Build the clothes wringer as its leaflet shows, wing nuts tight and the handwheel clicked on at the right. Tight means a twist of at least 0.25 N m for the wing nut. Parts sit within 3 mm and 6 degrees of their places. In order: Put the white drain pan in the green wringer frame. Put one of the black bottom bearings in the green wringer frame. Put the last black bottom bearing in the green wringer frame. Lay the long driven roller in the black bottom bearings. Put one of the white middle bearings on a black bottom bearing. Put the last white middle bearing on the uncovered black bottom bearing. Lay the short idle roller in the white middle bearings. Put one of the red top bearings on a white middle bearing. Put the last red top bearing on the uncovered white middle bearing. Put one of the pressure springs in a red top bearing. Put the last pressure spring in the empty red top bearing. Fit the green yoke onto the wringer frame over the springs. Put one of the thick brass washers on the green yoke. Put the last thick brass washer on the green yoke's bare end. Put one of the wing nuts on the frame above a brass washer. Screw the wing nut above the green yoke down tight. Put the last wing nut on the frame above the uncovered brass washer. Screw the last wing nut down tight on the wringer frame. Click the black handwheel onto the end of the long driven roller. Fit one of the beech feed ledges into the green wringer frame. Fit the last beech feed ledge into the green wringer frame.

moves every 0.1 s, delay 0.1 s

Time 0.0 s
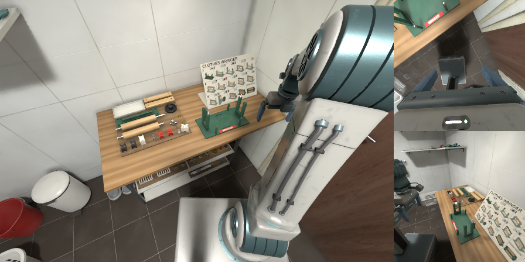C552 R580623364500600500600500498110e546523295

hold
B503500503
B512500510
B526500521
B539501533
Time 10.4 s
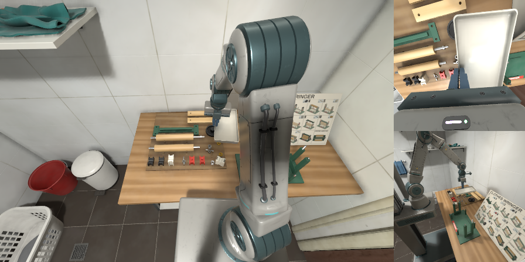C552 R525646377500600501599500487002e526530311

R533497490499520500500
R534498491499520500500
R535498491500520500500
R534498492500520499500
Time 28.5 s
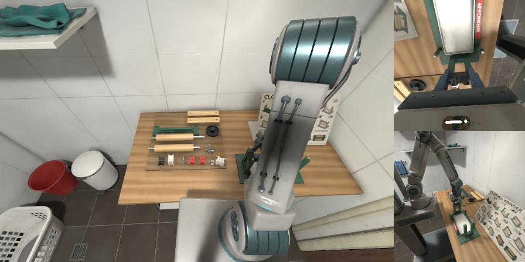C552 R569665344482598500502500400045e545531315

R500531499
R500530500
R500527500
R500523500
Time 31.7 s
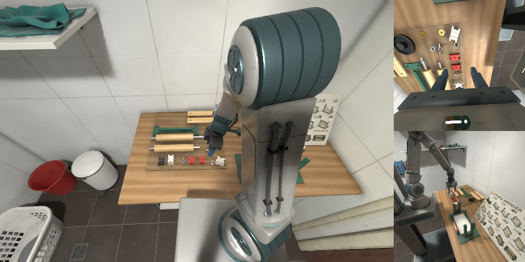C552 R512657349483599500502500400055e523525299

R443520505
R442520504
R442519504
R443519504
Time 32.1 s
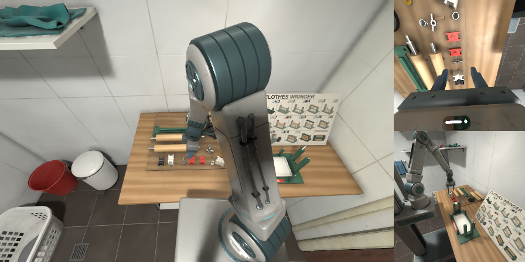C552 R489665350484599499502500400055e509532305

R445518504
R449517504
R457515504
R467514503
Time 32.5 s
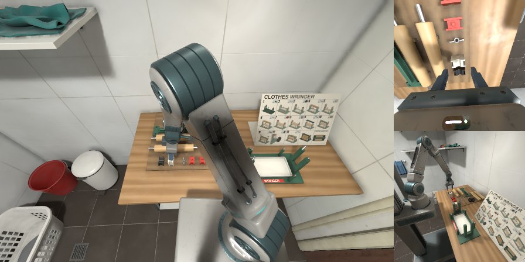C552 R467672352484599499502500400055e495540308

R481513502
R492511501
R499507500
hold
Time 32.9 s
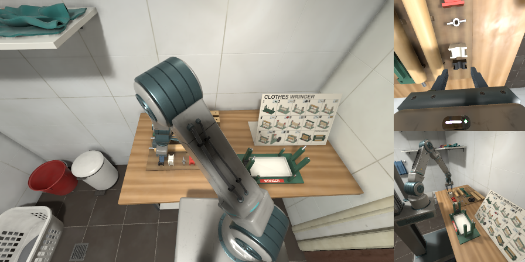C552 R458678353483599499502500400055e489545310

hold
hold
hold
R501508500500499499500
R501517499500498499500
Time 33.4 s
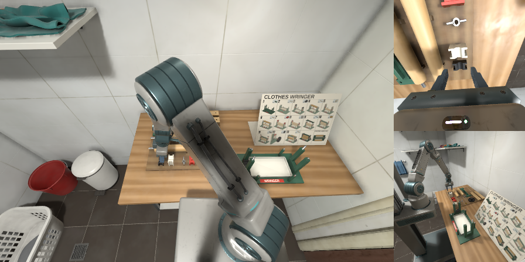C552 R458678353483599500502500400055e489545311

R501523499
R500524500
R501524500
R500523500
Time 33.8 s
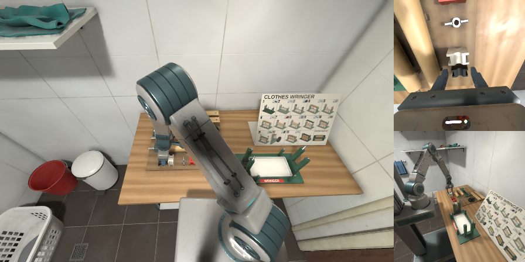C552 R458687352484599499504500400055e487550315

R500517500
R500511500
R500506500
hold
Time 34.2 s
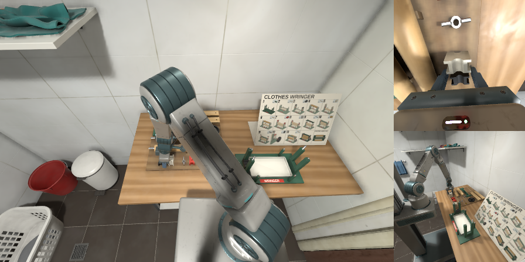C552 R458694352484599499504500400055e486555320

hold
hold
R501499500500500500460
R501500500500500500460
R500500500500500500460
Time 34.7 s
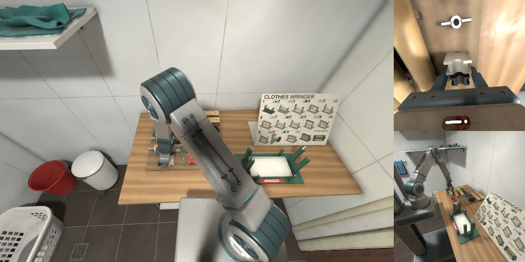C552 R458694352484599499504500400050e486556321

R500500499500500500490
R500500500500500500490
R500500500500500500490
hold
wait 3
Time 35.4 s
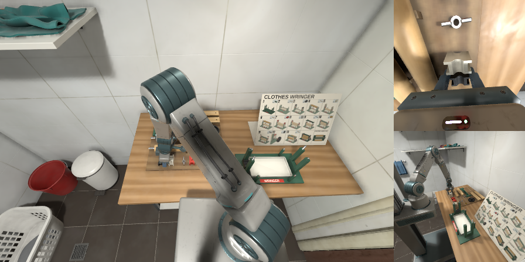C552 R458694352484599499504500400045e486556321

hold
R501488500
R502476500
R511465499
R522462498
R538466499
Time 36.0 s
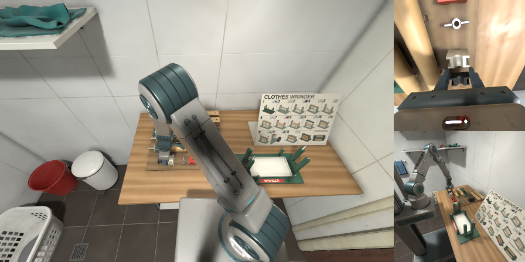C552 R460686352484599499504500400045e488550316

R550472498
R556477498
R557478498
R556478498
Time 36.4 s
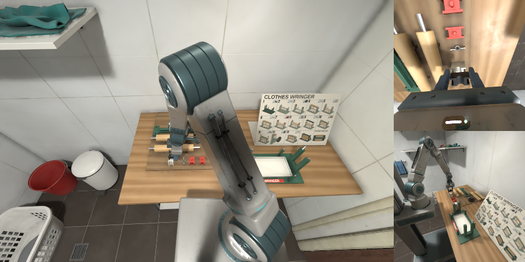C552 R477674351484599499504500400045e501539312

R556478498500501500500
R556477497
R557477497
R556477497
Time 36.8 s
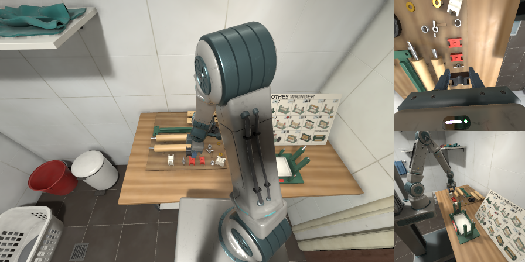C552 R500665351483599500503500400045e516530307

R556478498
R556478498
R557478498
R557480498
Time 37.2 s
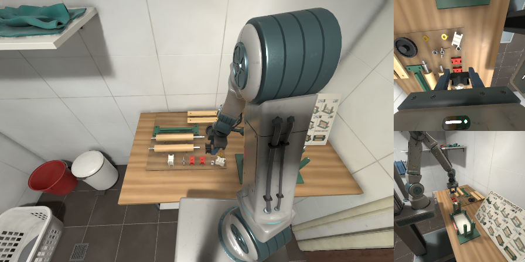C552 R522656350483599500503500400045e528525300

R558483498
R559486498499501499500
R560489498
R560493498
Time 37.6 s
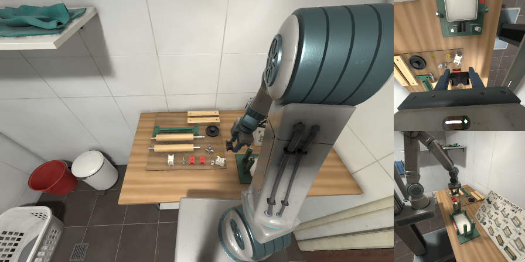C552 R545649349483599500503500400045e536523296

R560496498
R561498498e513507518
R561499498e514509522
R560500498
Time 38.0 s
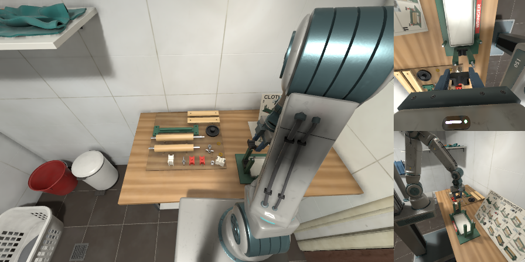C552 R569646348483599499502500400045e542524300

R560500498
R561500497
R561500497
R560500498
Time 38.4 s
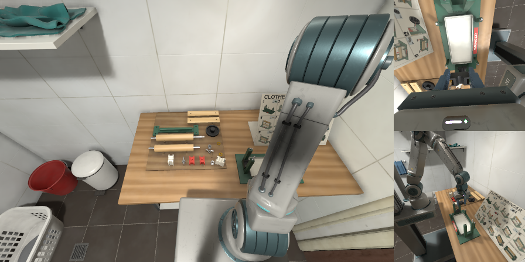C552 R593646347483599499502500400045e550529309

R560500498500501500500
R557500498
R553500498
R544502498
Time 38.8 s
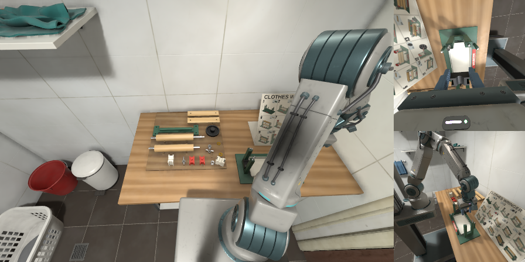C552 R617646346483598499502499400045e562536317

R534505498
R519509499
R507511500
R500508501
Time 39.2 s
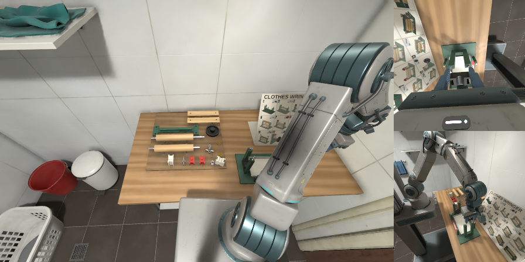C552 R631648345483598499502499400045e572542321

hold
hold
R500499499
hold
hold
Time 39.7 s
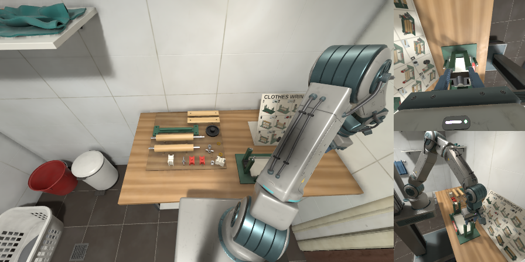C552 R631650345483599499502500400045e572543322

R500500500
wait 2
R499510500
R499519499500500499500
R499522499
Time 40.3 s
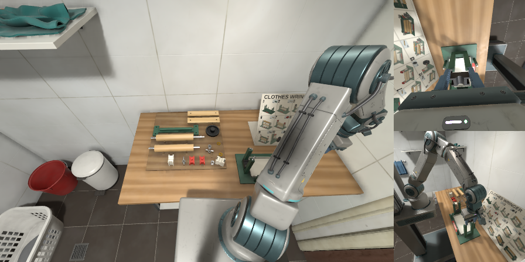C552 R631653345483599499502499400045e573543322

R500517500
R500514500
R500513500
R500517500
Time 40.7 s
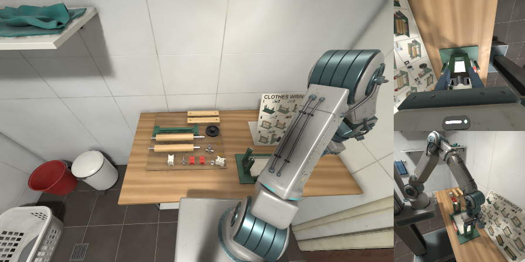C552 R631660345484599499502499400045e575546324

R500524500
R500530500
R500531500
R500531500e510517511
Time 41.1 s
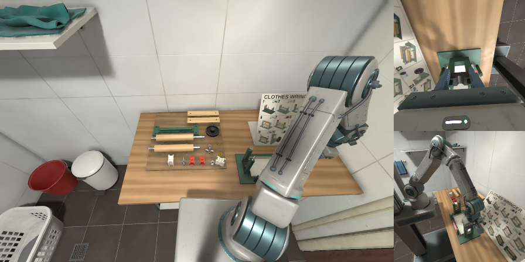C552 R631670345484599499502499400045e578550327

R500531500e510518510
R500528500e510516508
R500523500e509513506
R500516500e506510504
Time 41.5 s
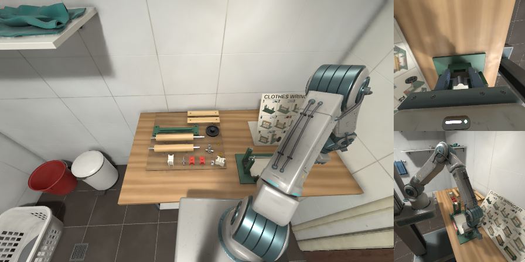C552 R631681345484599499502499400045e582557331

R500511500e504507503
R500506500e502503501
Re501500500
R500501500
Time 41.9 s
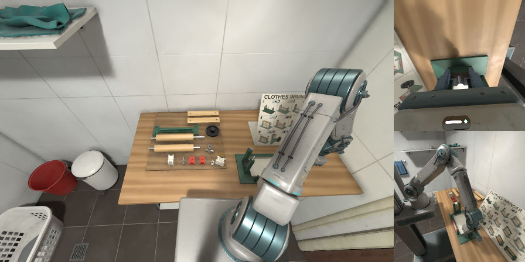C552 R631685345484599499502500400045e584560332

hold
hold
R500501500500500499510
R500501500500500500509
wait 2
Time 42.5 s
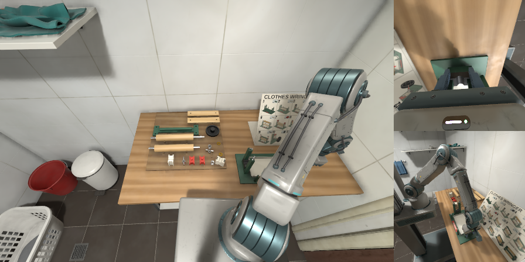C552 R631685345484599499502500400045e585560332

R500501500500500499500
hold
hold
hold
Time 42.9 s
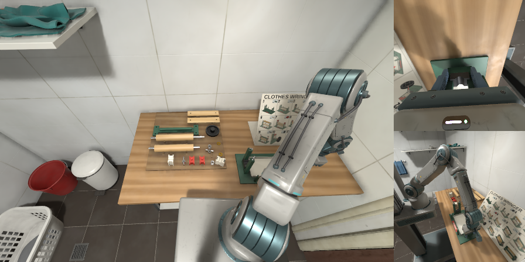C552 R631685345484599499502500400054e585560332

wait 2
R501489500
R503476500
R505460500
R506451500
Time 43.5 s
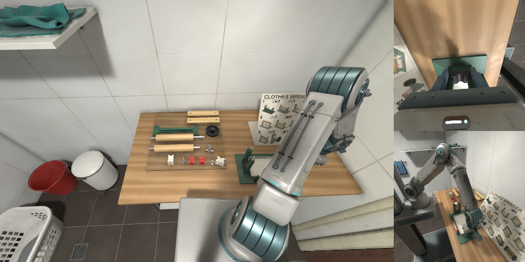C552 R631681345484599500502500400054e583558331

R507444500
R505443500
R498446503
R488454508
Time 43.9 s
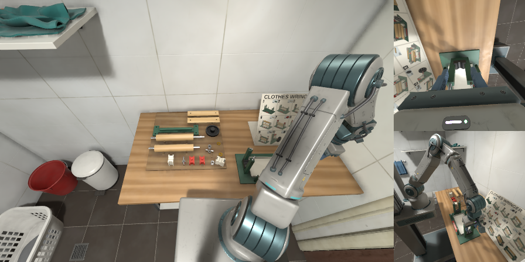C552 R634660345484599500502500400054e577547325

R471471517500500499500e470482494
R457487524e466486499
R448496529500499499500
R447498529500499499500
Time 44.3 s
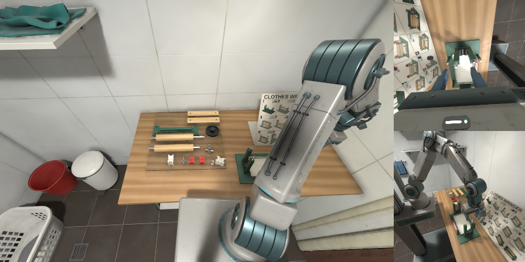C552 R624647351485599500502500400054e566540322

R448498528500500499500
R448498527500500499500
R448499526500500499500
R447500523500500498500
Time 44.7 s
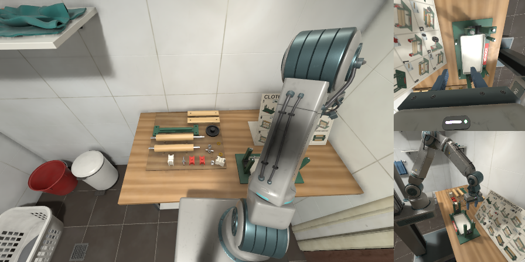C552 R603646362487599500502500400054e553536321

R445502520
R443504518500499499500
R443506515500499499500
R443507513
